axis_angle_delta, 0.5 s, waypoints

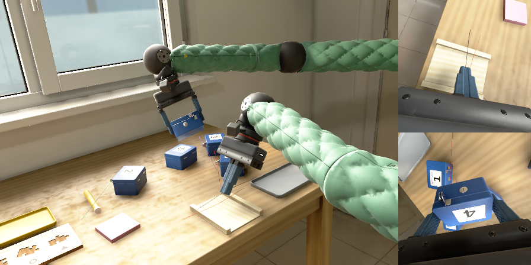R 916 149 148, -32 1 -95, 83 48 -28, 90. L 753 368 55, 35 48 -81, 83 -56 3, 0. Camera 589 1050 448, 29 -90 -33, -96 -27 -9

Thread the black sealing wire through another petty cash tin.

right position: 0.0 0.0 0.0; gripper: 8.0
left position: 0.5 -8.7 7.3; rotation: -0.87 -0.37 -0.34 17.1; gripper: 0.0
